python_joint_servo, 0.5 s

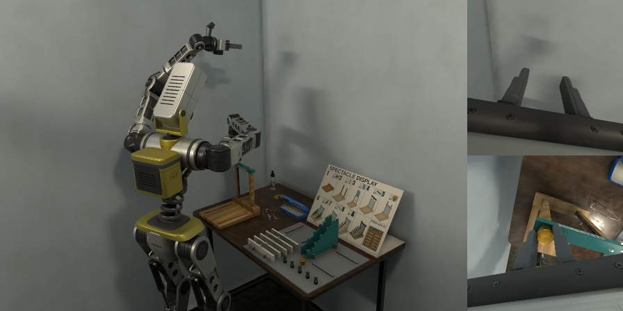R joints 88 -3 -84 49 84 -93 43, 540 26 274, 1 0 -100, 15 -99 0, 24. L joints 135 12 -74 60 -105 64 37, 538 -8 848, 90 -39 -17, -39 -92 0, 48. Torso joints 454. Base. Camera -1162 -1115 1018, 78 53 -33, 55 -84 -6
right.servo_j([1.536, -0.050, -1.473, 0.859, 1.474, -1.621, 0.757])
right.gripper.move(0.024)
left.servo_j([2.364, 0.208, -1.294, 1.047, -1.834, 1.122, 0.640])
left.gripper.move(0.048)
torso.move(0.454)
base.move(0.000, 0.000, 0.000)

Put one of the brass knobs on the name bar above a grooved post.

right.servo_j([1.523, -0.060, -1.449, 0.843, 1.450, -1.633, 1.840])
right.gripper.move(0.000)
left.servo_j([2.365, 0.206, -1.294, 1.041, -1.832, 1.122, 0.635])
